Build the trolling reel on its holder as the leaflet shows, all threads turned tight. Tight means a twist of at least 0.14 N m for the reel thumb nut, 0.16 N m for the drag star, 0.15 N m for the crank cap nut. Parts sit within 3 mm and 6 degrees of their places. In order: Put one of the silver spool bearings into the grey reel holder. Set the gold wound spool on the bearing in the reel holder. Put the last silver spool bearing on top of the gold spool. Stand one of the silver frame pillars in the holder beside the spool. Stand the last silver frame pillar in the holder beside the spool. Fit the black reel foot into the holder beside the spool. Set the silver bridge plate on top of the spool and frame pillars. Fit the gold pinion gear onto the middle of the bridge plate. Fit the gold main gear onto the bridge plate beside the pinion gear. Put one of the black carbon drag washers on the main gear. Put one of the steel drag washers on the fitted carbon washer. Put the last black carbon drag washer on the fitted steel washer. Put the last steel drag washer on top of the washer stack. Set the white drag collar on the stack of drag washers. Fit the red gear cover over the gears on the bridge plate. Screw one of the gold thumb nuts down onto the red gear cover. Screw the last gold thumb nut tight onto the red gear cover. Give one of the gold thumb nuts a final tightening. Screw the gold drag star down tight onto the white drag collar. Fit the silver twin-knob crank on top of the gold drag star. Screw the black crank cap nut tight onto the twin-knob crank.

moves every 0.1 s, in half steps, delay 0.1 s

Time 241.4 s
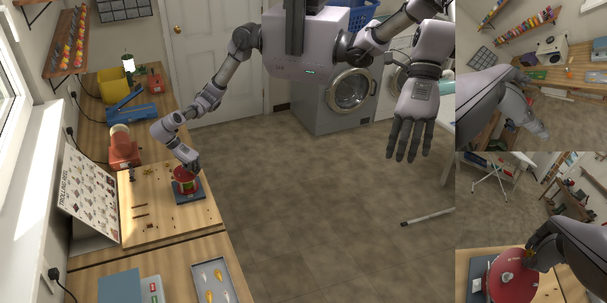C536 R444742555500600500593500462017t515528625i521559626m505560626r489540566l473537559e463699628 L585622421500600500548500588096t515512623i526395624m505394625r484394622l460398603e637567511

R498500500500556500500t502523492i499487495m500490495
R498500500500594502500r500500497l500500497
R500500500500612502500m500491497r500500497
R498500498500614500500t504520493m500490496r500500497l500500498
R498500498498614500500t504521493r500500497l500500498
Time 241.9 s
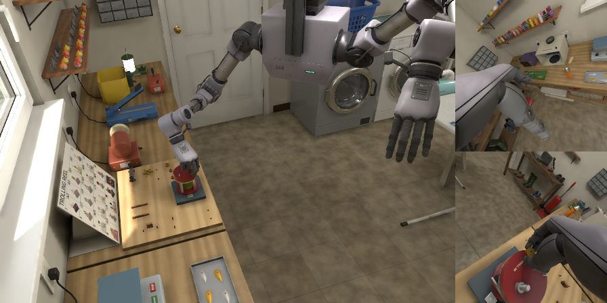C536 R444742555500600501553501415013t513531624i522559626m505561625r489540562l473537555e464696646 L585622421500600500548500588096t515512623i526395624m505394625r484394622l460398603e637567511

R498500500498614502500
R498500500500612502500m500491496r500501497l500501498
R498500500500616502500
R496500500500614502500
R496500502502614502500r500501499l500501499
